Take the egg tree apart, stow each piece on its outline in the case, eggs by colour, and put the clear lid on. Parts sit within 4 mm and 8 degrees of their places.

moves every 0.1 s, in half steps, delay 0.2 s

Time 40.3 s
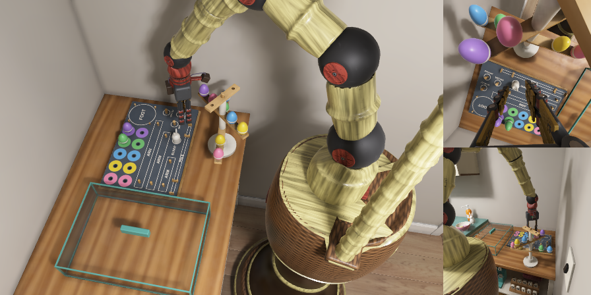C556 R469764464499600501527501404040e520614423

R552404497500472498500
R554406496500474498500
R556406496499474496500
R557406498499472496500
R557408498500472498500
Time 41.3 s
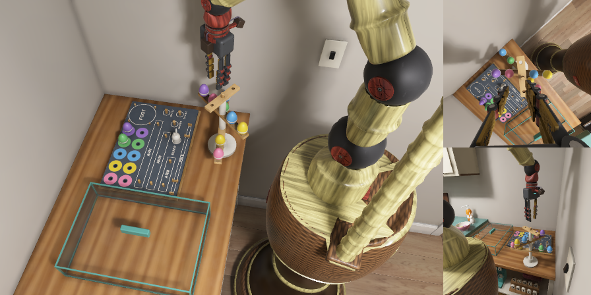C556 R496721463499600501567501426040e554587402

R514548501500494498500
R508544499
R504532499
R504516497
R504510497
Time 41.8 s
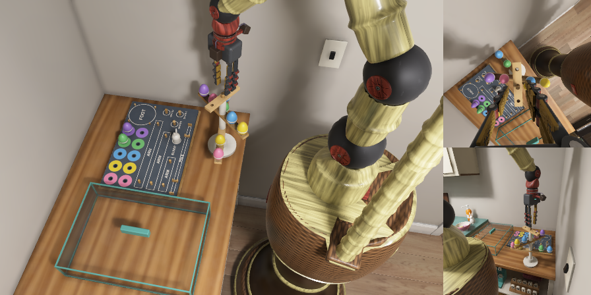C556 R502728463500600499572499431040e554588405

hold
hold
R502496498
hold
hold
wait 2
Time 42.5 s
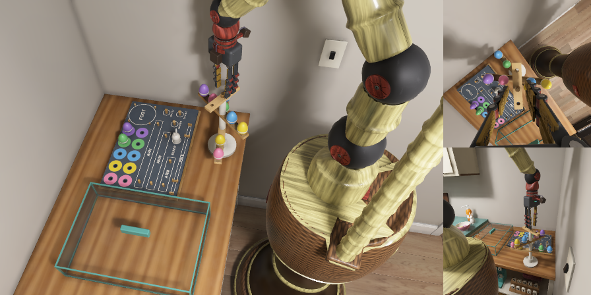C556 R502731463500600499572500430040e553589406

hold
R504516497
R503536495502500500475
R504542497
R502532498
R502516498
hold
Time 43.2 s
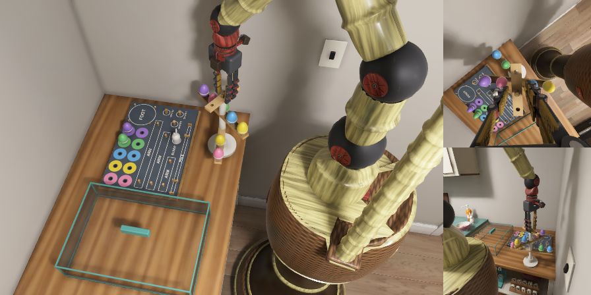C556 R503738463500600500572500431040e550591409

R502496498
hold
hold
hold
R502484498
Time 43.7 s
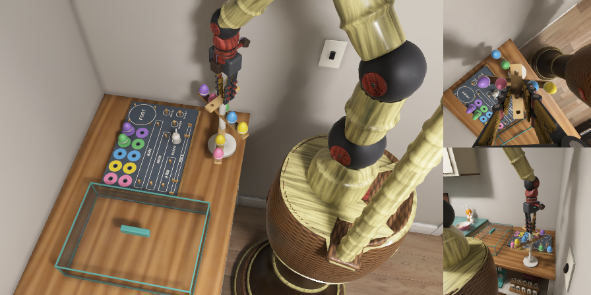C556 R503739463500600500572500430026e549592410

R502468498
R502444498
R503426495
R497412492500498500500
R486414488498494500500
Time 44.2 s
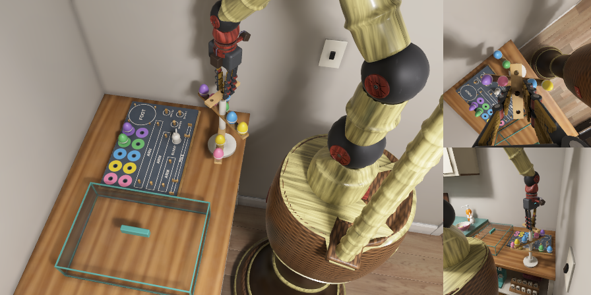C556 R502732463500600501572500430025e552590407

R470442479498492500500
R453480468498490498500
R438522458500486498500
R429550454500482500500
R432570451500480502500
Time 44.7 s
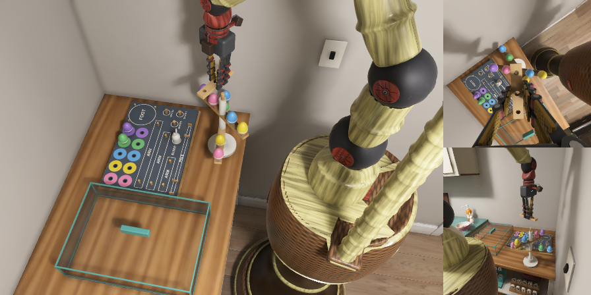C556 R495718457501600500576500435025e556585399

R437574453501480504500
R441578454499480504500
R442580458498480502500
R444586459500480502500
R444588459500478502500
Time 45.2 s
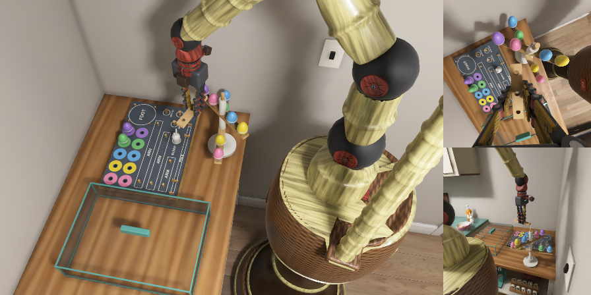C556 R477737445501600500587499450025e540593404

R446588461501478504500
R449590465501480504500
R453592466498480502500
R455594467498480502500
R460598473501480504500
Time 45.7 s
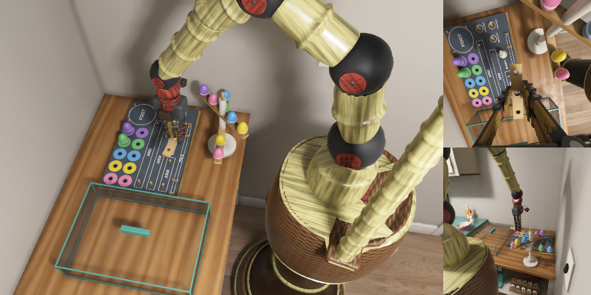C556 R462762435501600501594499467025e520606407

R467598477501482504500
R479590484500486502500
R488576490500492502500
R495556497
R502538500
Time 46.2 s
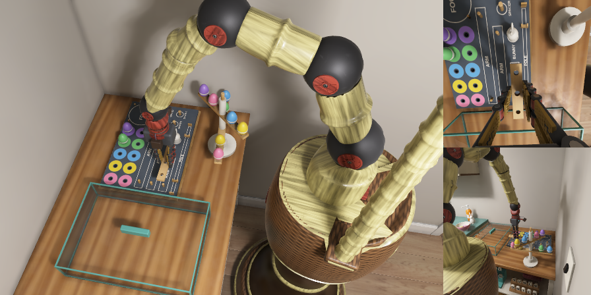C556 R452787429501600500598499482025e503625408

R504522501
R504512501
hold
hold
hold
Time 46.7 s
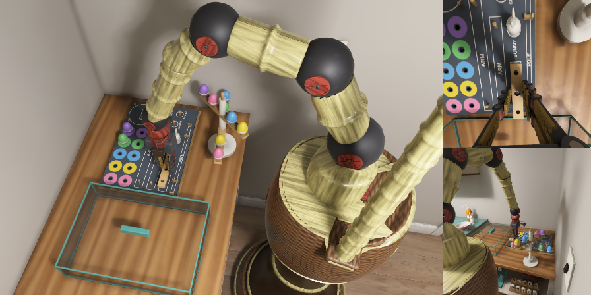C556 R452795429500600501599500483025e498633409

R502498502
hold
R503498504
hold
hold
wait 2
